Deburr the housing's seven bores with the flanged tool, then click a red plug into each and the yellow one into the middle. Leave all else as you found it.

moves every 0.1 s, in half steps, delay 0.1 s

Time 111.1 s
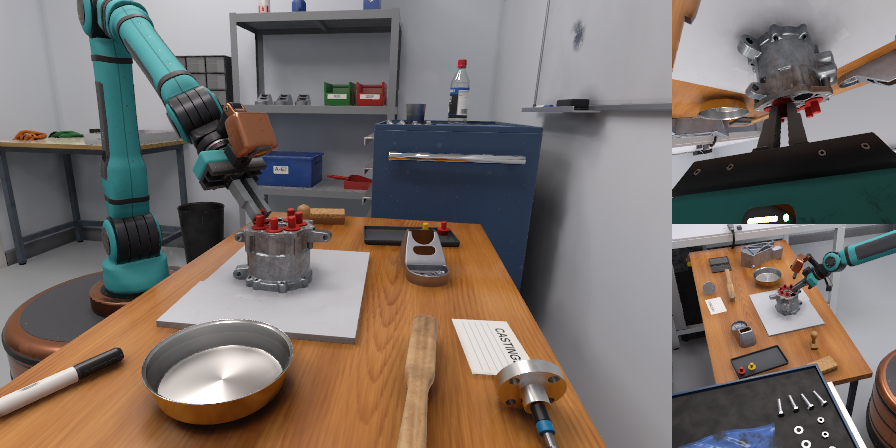C515 R471539413557568454563499577011

R498518501
R498522501
R498520501
R498518501503500503500
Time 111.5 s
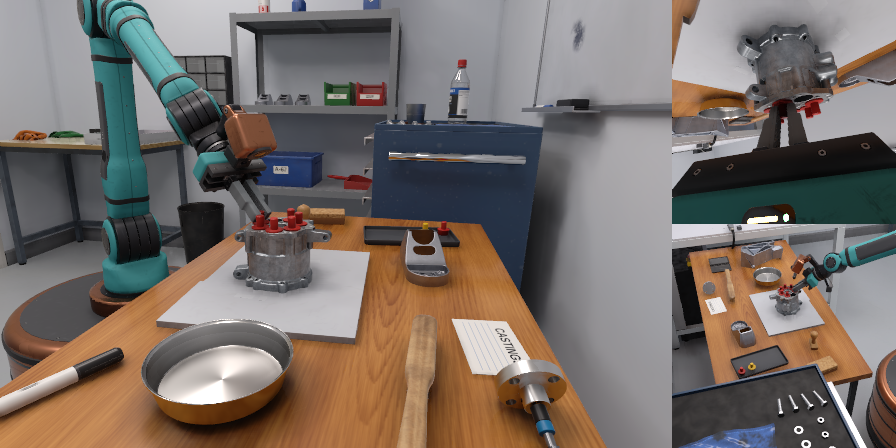C515 R471540413558566453563500577011

R498512501
R498504501
R498502501
hold
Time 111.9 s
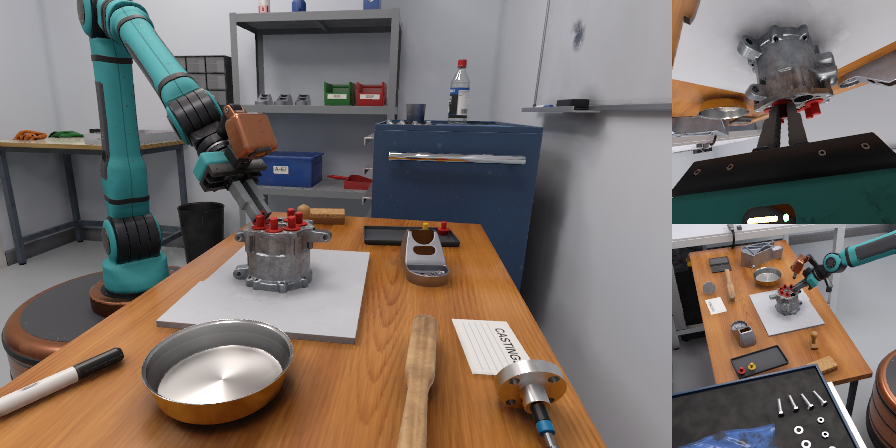C515 R471540413557567453563500577011

hold
hold
R498496501500500500500
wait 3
R498496501500500500510
R498496501500500500507
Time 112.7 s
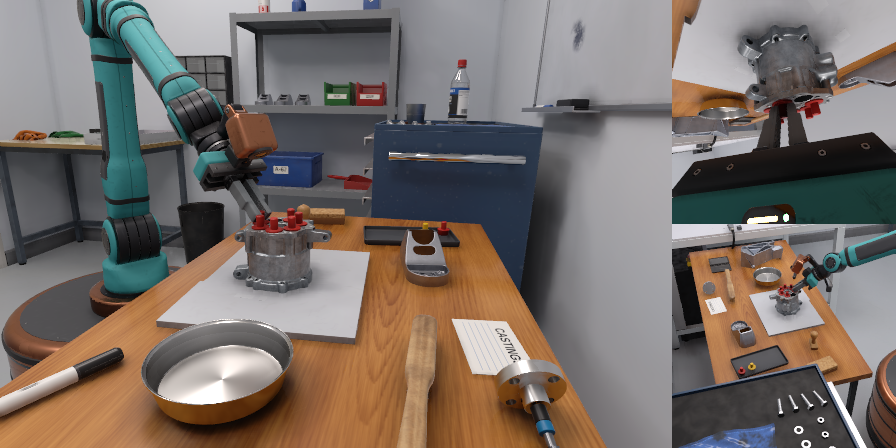C515 R471540413557567453563500578011

hold
R498498501
hold
R497494503
R497488503
R500472503502500499500
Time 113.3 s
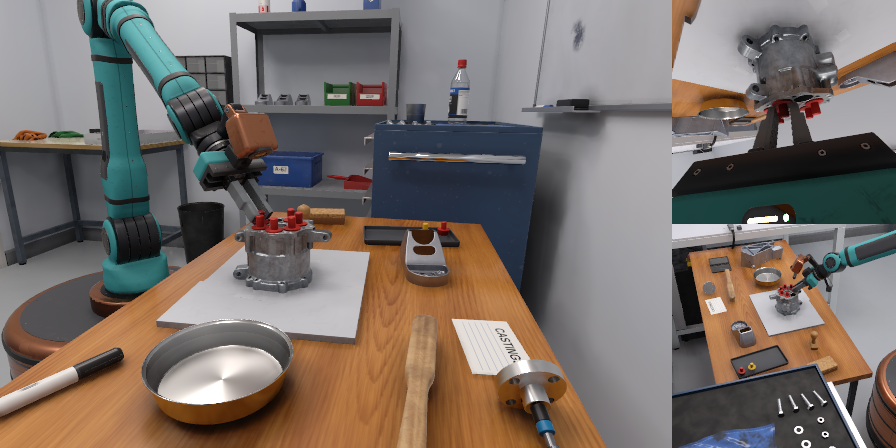C515 R471539413557567453563500578018

R504456505
R520448518501498502500
R541446534503494503503
R570456557503490503500
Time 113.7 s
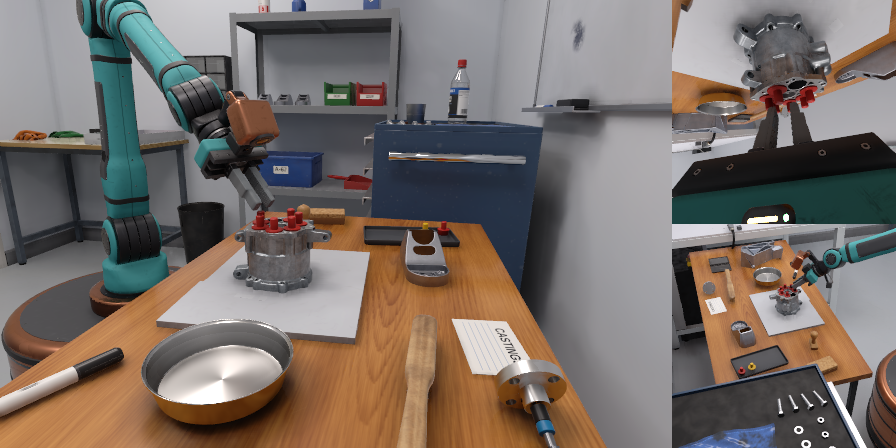C515 R472533414557568454563500578019

R597468579504486505500
R619480595504482505500
R632488606504480505500
R639492612503480505500
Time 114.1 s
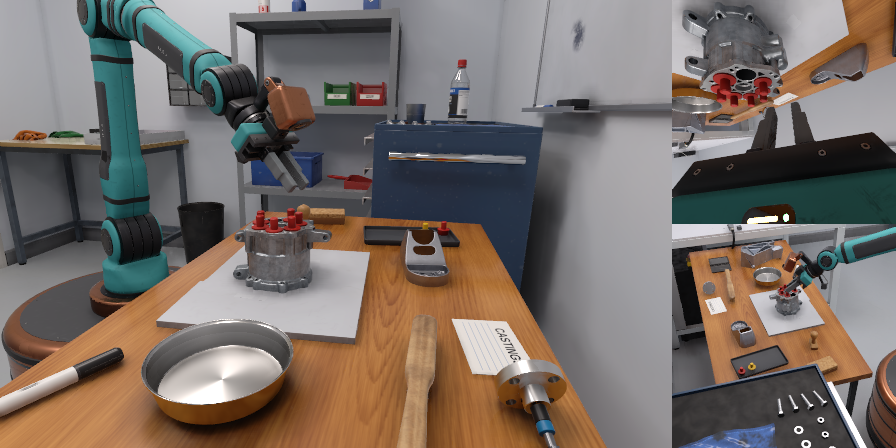C515 R488529426558570459557500582021

R640494615504480507503
R642494616504480507500
R643496614506480506500
R643494614505478504500
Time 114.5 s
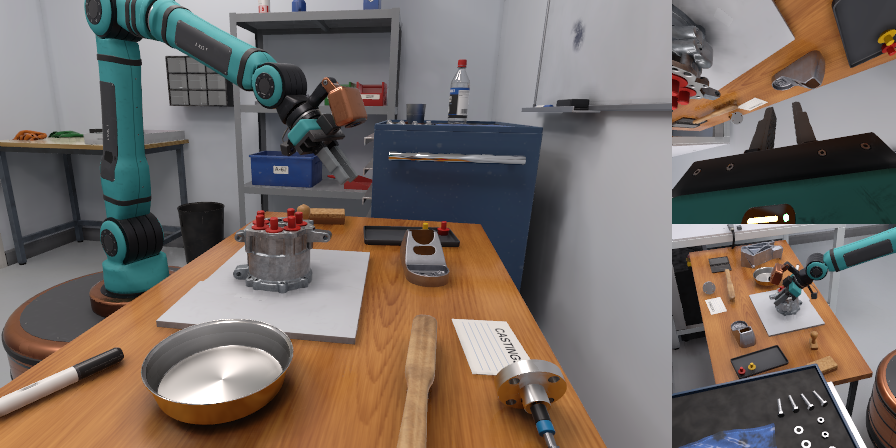C515 R510528443559573467548501588024

R641494615505478504500
R639500614503478505500
R637506611503480505503
R632528605502480506500
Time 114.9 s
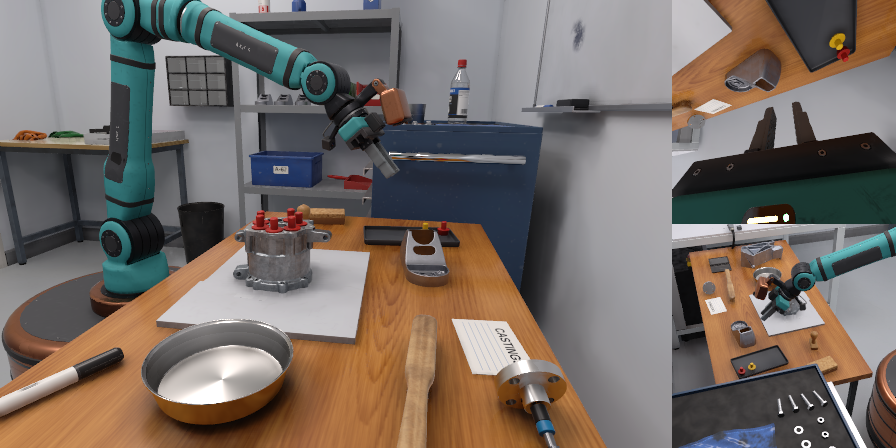C515 R533528461560576475538501593024

R623548600504482505500
R612576591504484505500
R602594582504484505500
R582598568501486504500
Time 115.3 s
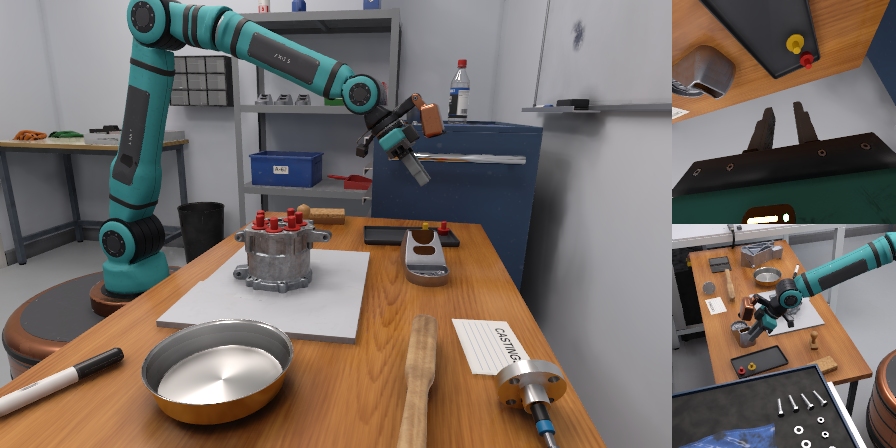C515 R552536476559578482529500596027

R566590554501490502500
R543566536500494500500
R524544523502496499500
R509524512
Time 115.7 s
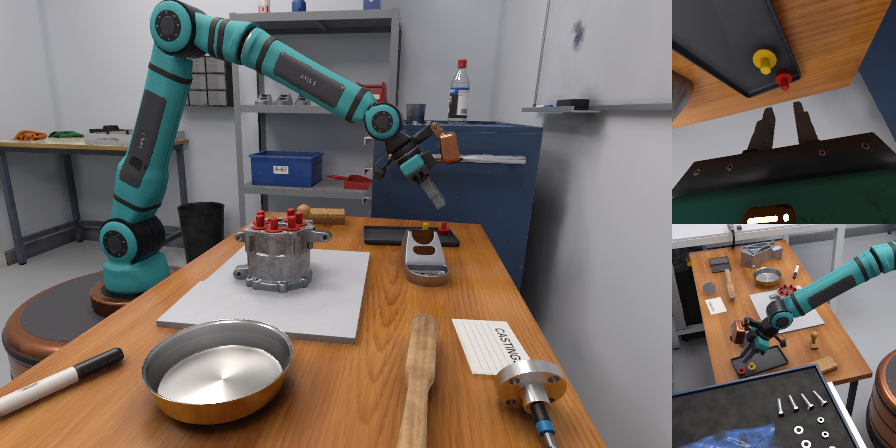C515 R562549484559580485524501597027

R501510504
hold
hold
hold
hold
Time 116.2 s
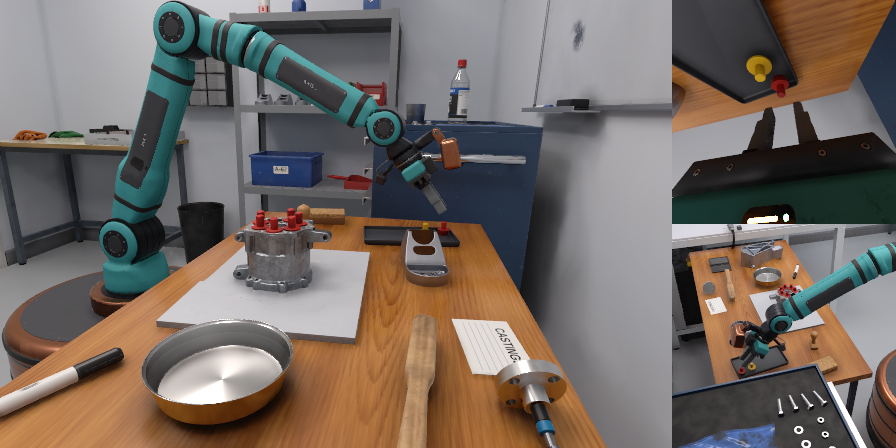C515 R563552485559580486523500597027

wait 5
R501502498
R503510497
R507524496
R508532498
R508536498
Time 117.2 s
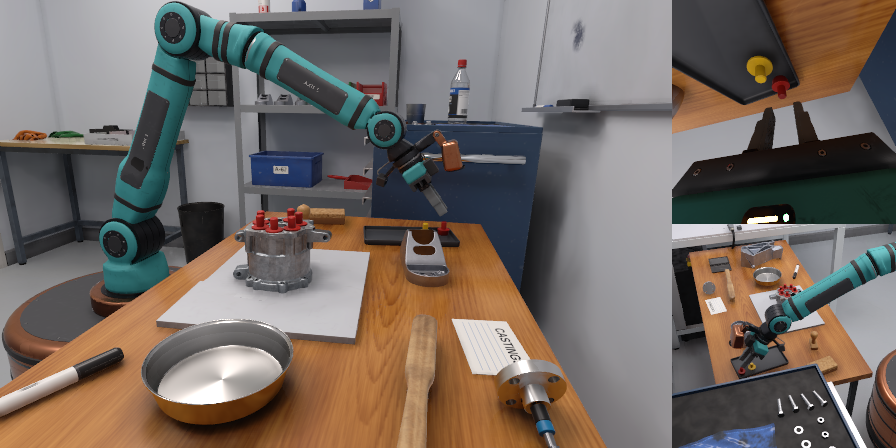C515 R564554485559580486523500597027

R506534501
R504526501
R502516500500500500473
R500508500
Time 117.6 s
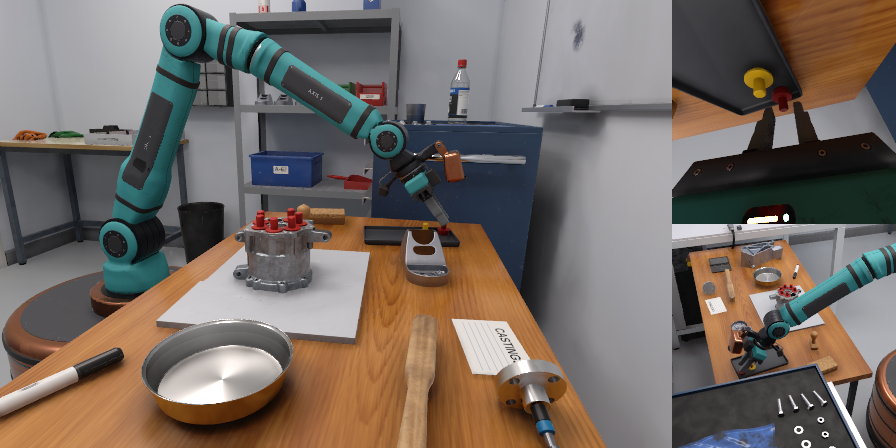C515 R565560485559580486523500597027

hold
hold
R498498500
R498486500
R495470497
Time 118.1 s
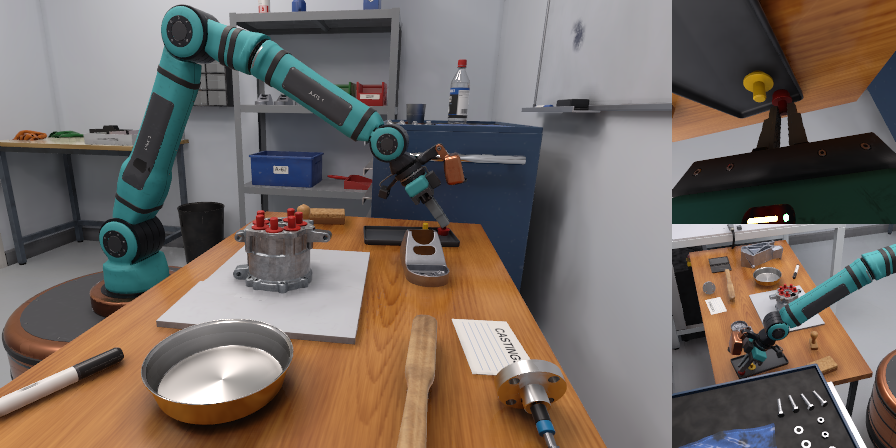C515 R566561485559580486523500597011

R483442490498502500500
R468416479
R448394463500506500500
R430382449500508500500
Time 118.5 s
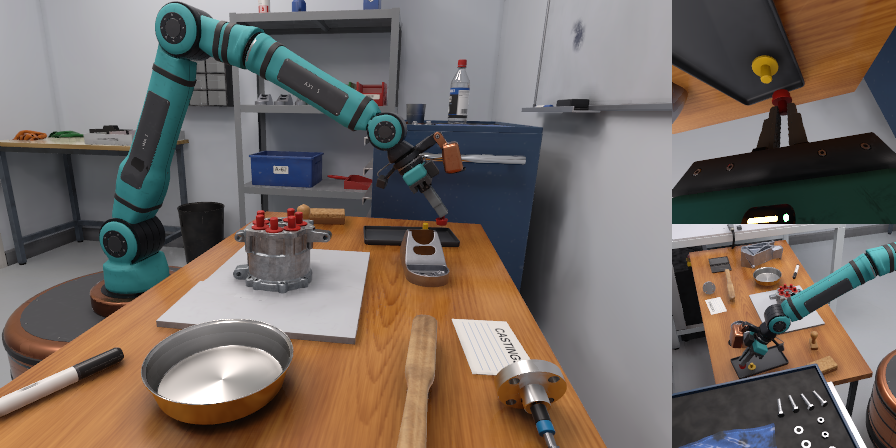C515 R563552483559580485524500597011

R414382437500510500500
R400390429500510500500
R391410423500510500500
R383430414500512500500
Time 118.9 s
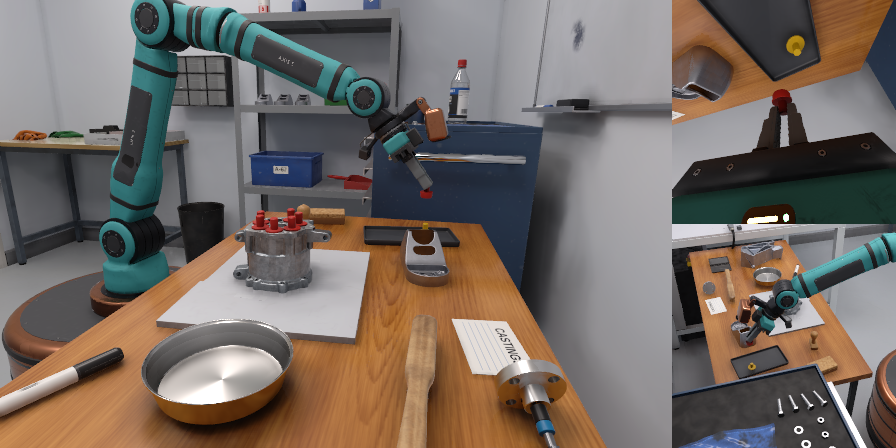C515 R550535473558579483529500596011

R374458409498512501500
R367478402498514501500
R362490401498514501500
R359496398501514502500
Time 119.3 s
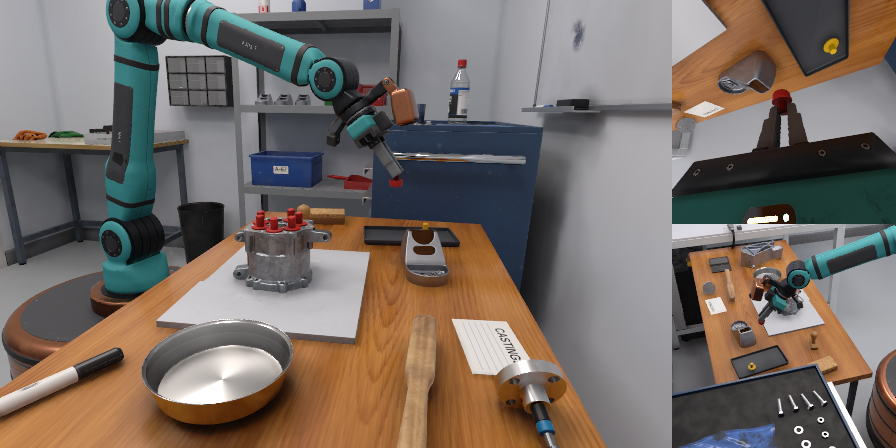C515 R532528460557579479534500594011

R358500398501514502500
R357502398499514503500
R358502398498516501500
R358502399498516501500
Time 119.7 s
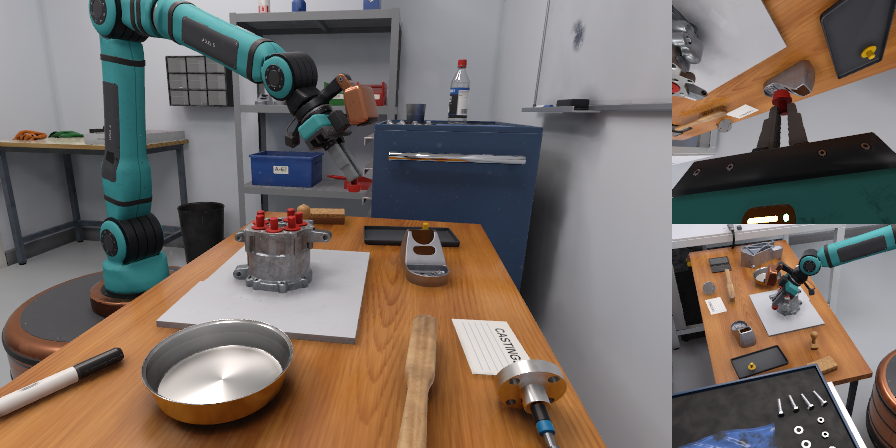C515 R510528444555580476541499591011

R362502400498514501500
R368502405498514501500
R387506419498512501500
R408508436498510501500
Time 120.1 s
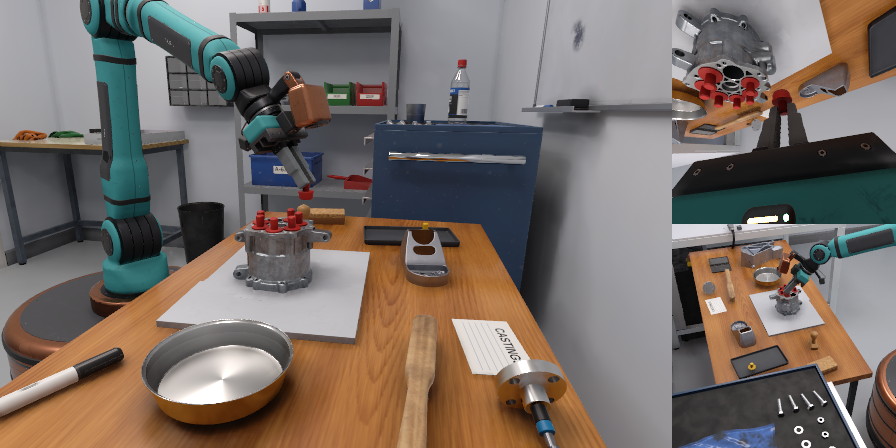C515 R486528426553579471549500587011

R440510458
R464508475
R484504489500502500500
hold
